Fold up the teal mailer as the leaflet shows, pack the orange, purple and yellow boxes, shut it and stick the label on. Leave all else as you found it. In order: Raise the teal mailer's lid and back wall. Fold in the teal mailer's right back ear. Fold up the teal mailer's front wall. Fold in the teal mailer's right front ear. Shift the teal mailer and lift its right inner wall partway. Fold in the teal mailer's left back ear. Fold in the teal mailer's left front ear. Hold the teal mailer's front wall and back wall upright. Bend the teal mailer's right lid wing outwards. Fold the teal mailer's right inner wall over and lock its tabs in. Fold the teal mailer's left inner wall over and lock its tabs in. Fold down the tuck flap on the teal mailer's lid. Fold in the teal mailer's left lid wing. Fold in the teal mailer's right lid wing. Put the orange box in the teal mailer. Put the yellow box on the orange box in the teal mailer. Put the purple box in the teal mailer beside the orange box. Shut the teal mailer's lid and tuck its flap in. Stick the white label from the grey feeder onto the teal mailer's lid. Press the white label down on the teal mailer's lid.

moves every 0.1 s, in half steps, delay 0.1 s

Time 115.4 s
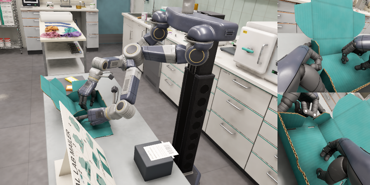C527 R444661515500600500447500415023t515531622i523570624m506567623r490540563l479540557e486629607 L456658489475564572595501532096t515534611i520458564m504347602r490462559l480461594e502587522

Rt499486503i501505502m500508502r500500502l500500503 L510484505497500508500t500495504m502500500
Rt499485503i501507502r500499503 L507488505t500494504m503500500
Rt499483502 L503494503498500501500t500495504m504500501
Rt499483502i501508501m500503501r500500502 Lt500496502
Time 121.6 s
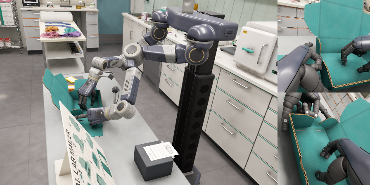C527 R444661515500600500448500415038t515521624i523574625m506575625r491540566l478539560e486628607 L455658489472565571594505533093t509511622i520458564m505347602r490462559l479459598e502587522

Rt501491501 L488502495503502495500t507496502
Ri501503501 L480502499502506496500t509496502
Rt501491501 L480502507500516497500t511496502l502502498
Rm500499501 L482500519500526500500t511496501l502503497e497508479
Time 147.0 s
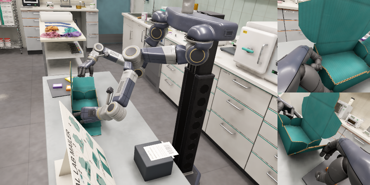C527 R431647564503591460448467421038t515520624i524573626m506573625r490540566l479540559e510642613 L450658490482565574598508516085t515512622i521458564m497366618r490462559l476426609e501589516

R512468453512470514500
R511474458512470516500
R511480461512470516500i500501500
R514486461512470516500
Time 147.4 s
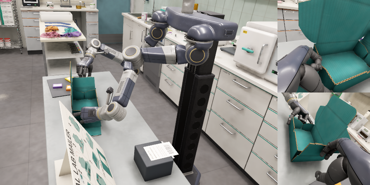C527 R433641554500595469471470409038t515520624i524573626m506573625r490540566l479540559e502639612 L450658490482565574598508516085t515512622i521458564m497366618r490462559l476426609e501589516

R514488461512470516500
R515488460512470516500
R516490457510470515500
R515502453506472510500
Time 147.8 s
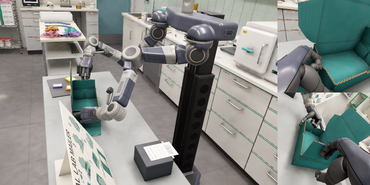C527 R436638546495597477496477403038t515520624i523573625m506572625r490540566l479540559e495635611 L450658490482565574598508516085t515512622i521458564m497366618r490462559l476426609e501589516

R513516451504474507500
R510530457501478504500i501503500m501502500
R507536465500482500500m500501500
R504526478500488500500i501506500
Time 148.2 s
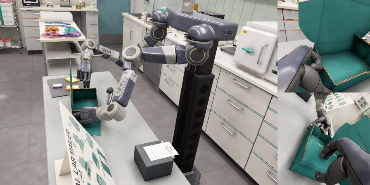C527 R438642537495597478515479403037t515520624i523570625m506574625r490540566l479540559e491632608 L450658490483565574598508516085t515512622i521458564m497366618r490462559l476425609e501589516

Ri501506501
hold
hold
hold
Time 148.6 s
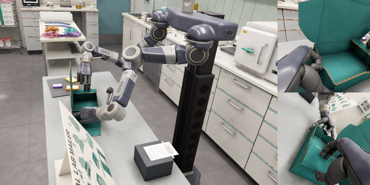C527 R438644535495597478519479404039t515520624i524575625m506574625r490540566l479540559e491632607 L450658490483565574598508516085t515512622i521458564m497366618r490462559l476425609e501589516

R505514503513498502500
R508528506524494506500
R508532503526496509500i500499500
R506532500522498510500
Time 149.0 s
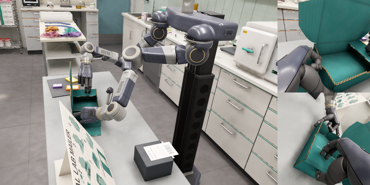C527 R439648536493599488522490403041t515520624i524577626m506574625r490540566l479540559e490632606 L450658490483565574598508516085t515512622i521458564m497366618r490462559l476425609e501589516

R503532500518500511500i499497500
R501530502516500510500m501499501
R500526503
R500520503504500502500i500498499
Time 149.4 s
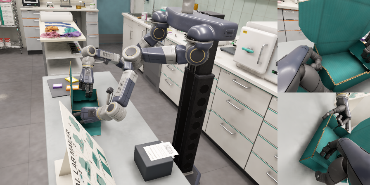C527 R439654537486599501522504403039t515520624i524574626m506574626r490540566l479540559e490632606 L450658490483565574598508516085t515512622i521458564m497366618r490462559l476425609e501589516

R500512503i500498500
hold
Ri500499500
hold
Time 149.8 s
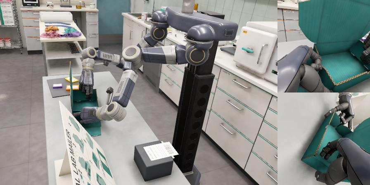C527 R439656538486599502522505403038t515520624i524573625m507573626r490540566l479540559e491633606 L450658490483565574598508516085t515512622i521458564m497366618r490462559l476425609e501589516

Rt500504501m500499500
R500502503t500504500i500499500
Rt500505500i500500501
R498500504t500505500i500500501
R500500506i500500499
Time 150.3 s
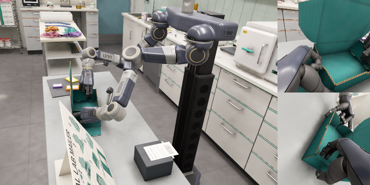C527 R439656538486599502522505403034t515524624i524574626m507573626r490540566l479540559e491633606 L450658490483565574598508516085t515512622i521458564m497366618r490462559l476425609e501589516

R500502506t500504500i500499499
Rt500505500
R500502503i500501500
Rt500504500i500501500
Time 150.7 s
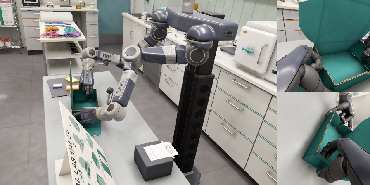C527 R439656539486599502522505403029t515530625i524575625m507574626r490540566l479540559e491633606 L450658490483565574598508516085t515512622i521458564m497366618r490462559l476425609e501589516

Rt500504500
Rt500504500
Rt500505498i500497500m499495498
Rt502520492i499489498m499487496r500500498l500500498
R500500503487500498500t504533484i498482496m499481493r500500497
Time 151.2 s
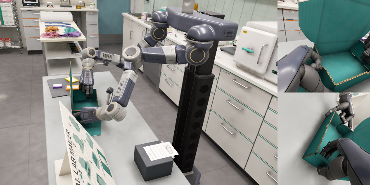C527 R438656539485599502522505403026t515533625i524575625m507574626r490540566l479540559e491633606 L450658490483565574598508516085t515512622i521458564m497366618r490462559l476425609e501589516

R500498506476500494500t505536481i498483495m499482493r500500497l501500497
R501496502471500494500t504535481i499489497m500487495r500500497
R502496499471500494500m500490497r500500497l501501498
R502496499471502494500t503533482r500500497l500500498
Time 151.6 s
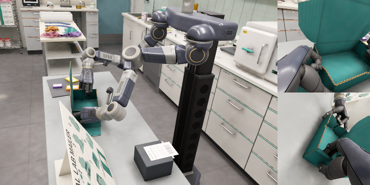C527 R438657540488599488522491403005t517541622i522561622m506561622r490541562l479540556e495635608 L450658490483565574598508516085t514512622i521458564m497366618r490462559l476425609e501589516

R502496499471502491500t503533482i499493498m499489496l500500498
R503498497471500491500i499492498m499488495r500501497l500500498
R502498496473500494500i499491497m499487494l500501498
R503498495482500497500t503531482m500486493r500501497l500501498
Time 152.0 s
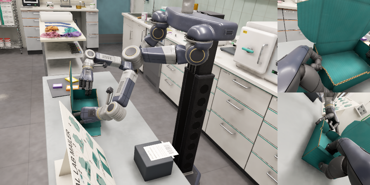C527 R438656540493595468521470407004t516543622i522562623m506563624r490542559l479540554e499638609 L450658490483565574598508516085t514512622i521458564m497366617r490462559l476425609e501589516

Ri499490496l500501498
Rt503530483m499484492r500501498
hold
hold
